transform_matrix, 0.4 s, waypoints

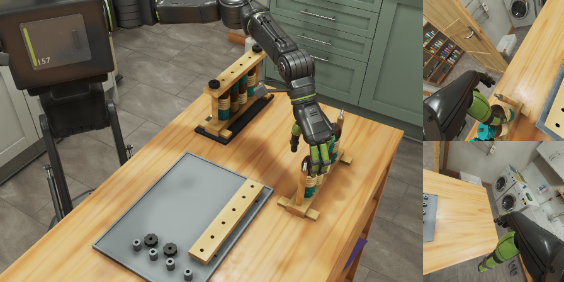R 580 -179 341, 0 0 -100, 100 0 0, 96, tips 15 -12 123, 21 106 124, 4 106 125, -13 107 122, -28 104 102. L 625 493 176, 1 -2 -100, -100 -10 -1, 76, tips 15 -1 124, 24 -92 125, 7 -93 125, -10 -40 65, -21 -39 59. Base. Camera 1302 27 938, -71 24 -66, 34 94 -2
right matrix: 0.000 1.000 -0.003 0.580 1.000 0.000 -0.002 -0.179 -0.002 -0.003 -1.000 0.341; gripper: 0.096; thumb: 0.015 -0.012 0.123; index: 0.021 0.106 0.124; middle: 0.004 0.106 0.125; ring: -0.013 0.107 0.122; little: -0.028 0.104 0.102
left matrix: 0.099 -0.995 0.009 0.625 -0.995 -0.099 -0.018 0.493 0.019 -0.007 -1.000 0.176; gripper: 0.076; thumb: 0.015 -0.001 0.124; index: 0.024 -0.092 0.125; middle: 0.007 -0.093 0.125; ring: -0.010 -0.040 0.065; little: -0.021 -0.039 0.059
base: 0.000 0.000 0.000

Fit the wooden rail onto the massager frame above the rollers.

right matrix: 0.000 1.000 -0.004 0.580 1.000 0.000 -0.001 -0.180 -0.001 -0.004 -1.000 0.341
left matrix: 0.512 -0.859 -0.001 0.631 -0.859 -0.512 -0.004 0.349 0.002 0.003 -1.000 0.112; gripper: 0.077
